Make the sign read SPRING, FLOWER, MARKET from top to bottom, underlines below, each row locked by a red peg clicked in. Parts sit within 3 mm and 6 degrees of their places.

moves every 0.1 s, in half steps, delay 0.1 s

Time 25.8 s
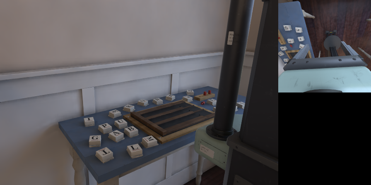C518 R665530458500600500557500418110e618440387

hold
B500500502
B500500507
B501500513
B501500520
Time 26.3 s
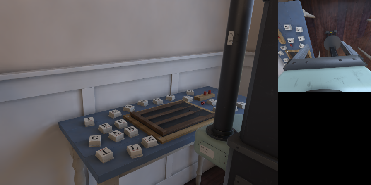C518 R664530459500600500558500419110e618440387

B502500527
B502500534
B502500540
B503500546
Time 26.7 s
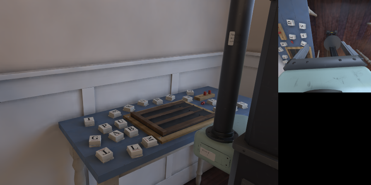C518 R656530465500600500565500424110e617440389

B503499551
B503499556
B504500561
B505499566
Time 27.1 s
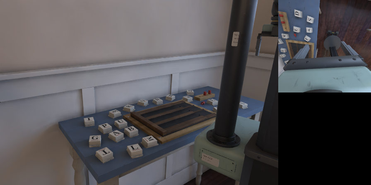C518 R640530474500600500577500436110e614440392

B505498570
B505498573
B505498576
B505498579
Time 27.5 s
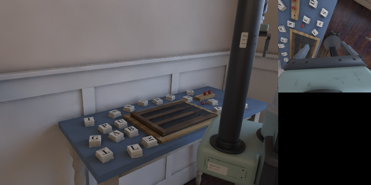C518 R618530482500600500589500454110e610440396

B505498581
B505497582
B504496583
B504496584
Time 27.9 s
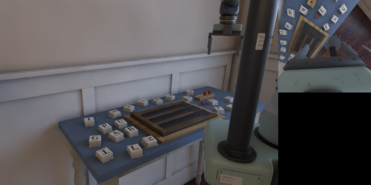C518 R591530484500600500597500477110e604440400

B505496583
B505495582
B504495581
B503496579
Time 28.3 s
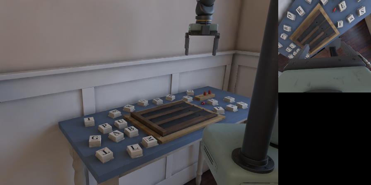C518 R565530479500600500600500503110e598440401

B502496577
B502495574
B502495570
B502496566
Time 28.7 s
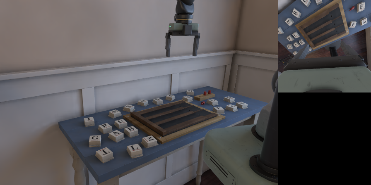C518 R542530468500600500597500526110e593440400

B502497562
B501497558
B500497552
B500497546
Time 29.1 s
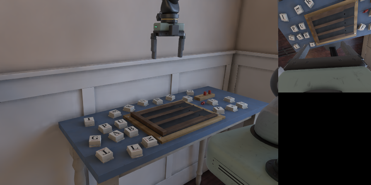C518 R527530455500600500590500543110e589440398

B501497540
B501498534
B500499528
B500499522
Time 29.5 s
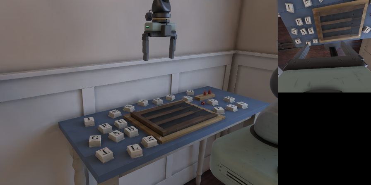C518 R518530446500600500584500553110e587440396

B500499515
B500499508
hold
hold
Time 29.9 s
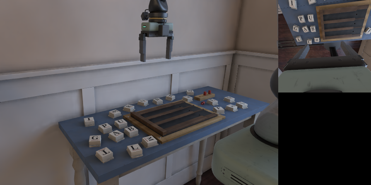C518 R516530443500600500582500557110e587440395

hold
hold
R513504506500496500500
R530510515500490500494
R556516530500482500500
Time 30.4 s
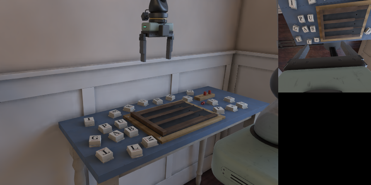C518 R517530443500600500582500558110e587440395

R576524542500474500494
R591530549500470500500
R597534552500470500495
R598536552500468500500
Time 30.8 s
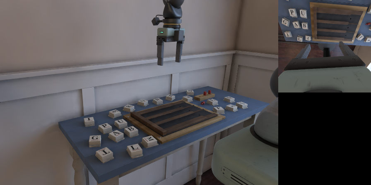C518 R532535452500600500570500571100e592439394

R597536552500468500495
R597538552500468498500
R597540552500468498495
R598540552502468500500
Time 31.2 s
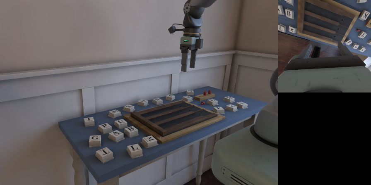C518 R554543463500600500551500586090e594439396

R597540552502468500495
R597544552500466498500
R597546552500466498495
R598546552500468500500
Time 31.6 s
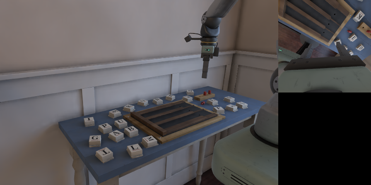C518 R575552474500600500528500596080e595441404

R598546552502468500495
R596550554502468498500
R597550552500468498495
R597552552500468500500
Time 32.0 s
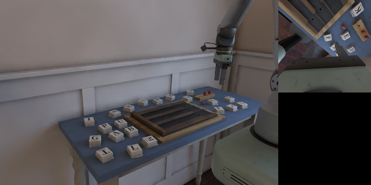C518 R597563486500600500504500600070e598445418

R598552552500468500495
R597554552502468498500
R595556551502468498496
R593554549500468500500
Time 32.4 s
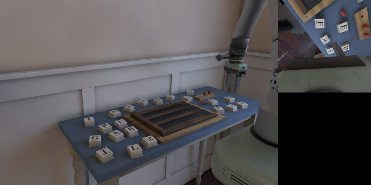C518 R618575497500600500480500598060e607453433

R585550546500472500500
R561538533502480500500
R537522521502486500500
R517510509
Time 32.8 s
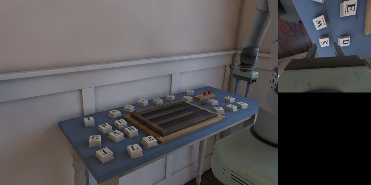C518 R636585507500600500461500592056e619463445

hold
R500500500
hold
hold
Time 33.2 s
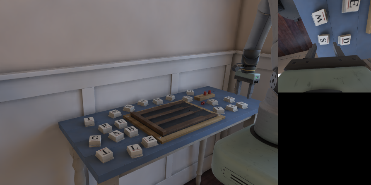C518 R638587508500600500458500591056e621465446

R499504496
R497512493
R497526495
R498536498
R500542500
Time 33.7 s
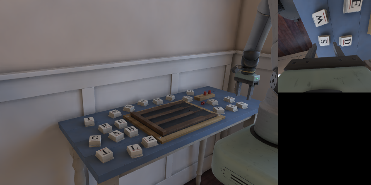C518 R638590507500600500458500591056e621466447

R500538500
R500528500
R500518500
hold
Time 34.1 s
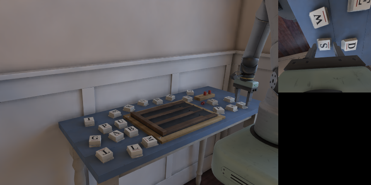C518 R638598507500600500458500591056e622470450

R500502500
R500500500500500498474
R500500500
hold
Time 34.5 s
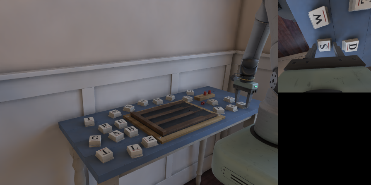C518 R638599507500600500458500591047e622471451

hold
hold
hold
R500484500
R498468500
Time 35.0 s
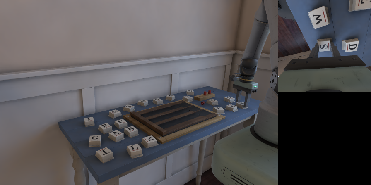C518 R638598507500600500458500591039e622471451

R492452499500506500500
R484442499500518502500
R462452497500540502500
R440470495500564500500
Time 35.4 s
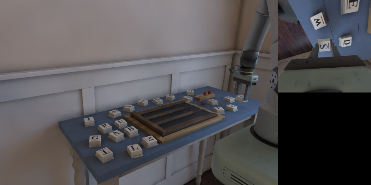C518 R635587507500600500468500595039e619465446

R424482495498582498500
R416488493498592500500e418488494
R412490495500594500500e416492491
R410494492500596500500
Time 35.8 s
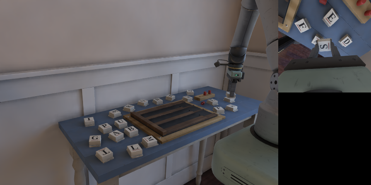C518 R618584506500600500530500595039e604461444

R410496492500596500500
R410496492500596500500
R410498492500596500500
R412502495500596500500
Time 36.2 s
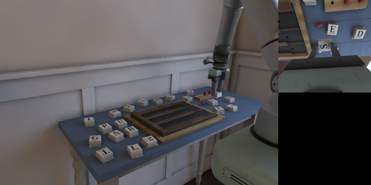C518 R598583504500600500586500551039e587460441

R412506495500598502500
R412506495500598502500
R412508493500598500500e416522479
R410510492500596500500
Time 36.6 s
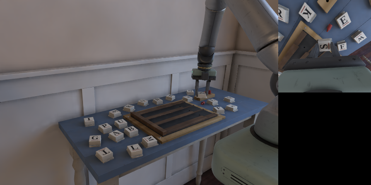C518 R579584502500600500598500480039e571463438

R414512493500590500500
R426514495500582500500
R448520497500560500500
R468524496500534500500
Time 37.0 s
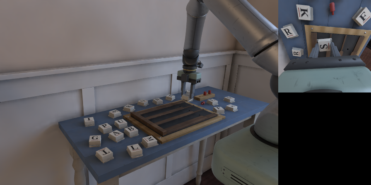C518 R561587501500600500566500425039e555469433

R488522500502516500500
R496518499
R500510498
hold
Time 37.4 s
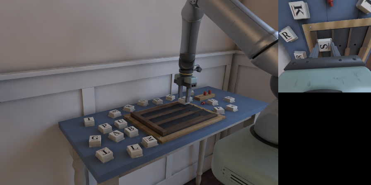C518 R558591501500600500557500418039e551472433

hold
R504502501
R506506501
R504514499
R500520498
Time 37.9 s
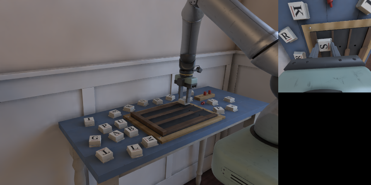C518 R559592501500600500558500418039e551473434

R500518500
R500514502
hold
hold
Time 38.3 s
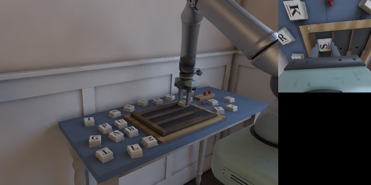C518 R559595501500600500557500418039e550474435

R487504492
R473504481
R459504470
R451504467
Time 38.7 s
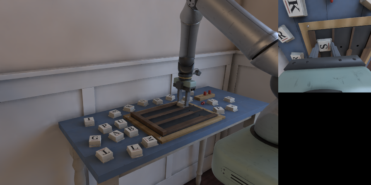C518 R556595499500600500558500418039e549474434

R455502470
R466502476500500500515
R482502487
hold
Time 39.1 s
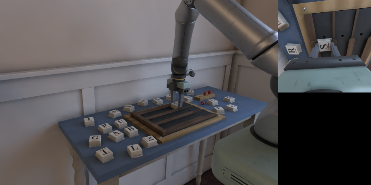C518 R548595493500600500557500418044e546473428

hold
hold
hold
R500486500
R496474497
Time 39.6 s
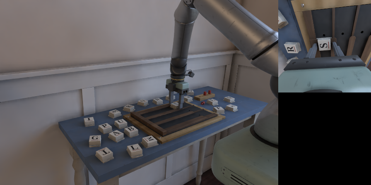C518 R547595492500600500557500418054e545473428

R486468489e494486475
R469468480
R441474463
R420482447500498500500
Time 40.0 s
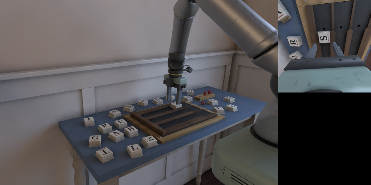C518 R542588489500600500557500418054e545470423

R408486437
R404488436
R402490436498498500500
R402494436
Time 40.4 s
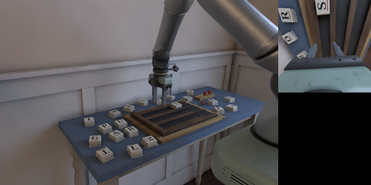C518 R521585476500600500558500419054e539468410

R402496436500498500500e469514444
R402500434e467518443
R402504434
R402506436500498502500
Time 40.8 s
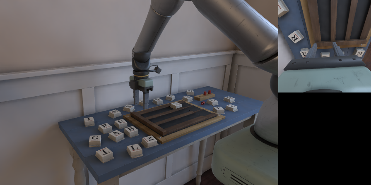C518 R500585461501600500559500420054e533471398

R402510436
R402512436500498500500
R407516439
R414516444
